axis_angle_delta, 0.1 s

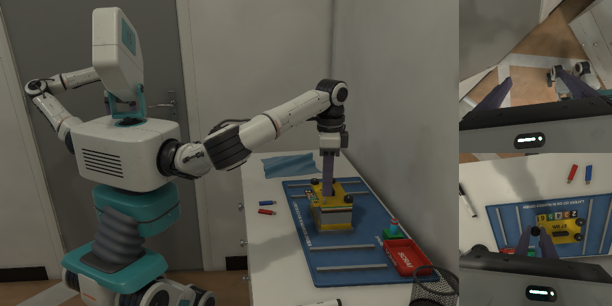R 148 -618 153, 0 0 -100, 95 31 0, 23. L 334 338 157, 0 0 -100, 0 -100 0, 128. Base. Camera -716 -867 610, 79 50 -37, 52 -85 -6

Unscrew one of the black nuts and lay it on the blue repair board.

right position: -2.1 -1.3 -1.1; rotation: 0.00 0.00 -1.00 23.6; gripper: 1.8
left position: 0.0 0.0 0.0
base: 0.0 0.0 0.0
